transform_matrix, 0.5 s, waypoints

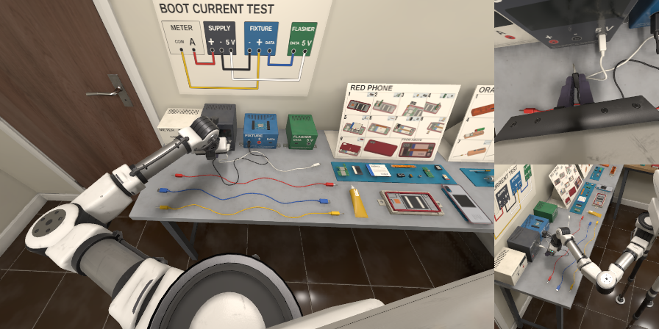R 780 -11 59, 44 -5 -90, -15 -99 -2, 11. Camera 246 -19 597, 64 -15 -76, -24 -97 0
matrix: 0.887 -0.149 0.437 0.780 -0.142 -0.989 -0.048 -0.011 0.439 -0.019 -0.898 0.059; gripper: 0.011

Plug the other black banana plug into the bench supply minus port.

matrix: 0.864 -0.269 0.425 0.811 -0.249 -0.963 -0.105 -0.020 0.437 -0.015 -0.899 0.050; gripper: 0.000
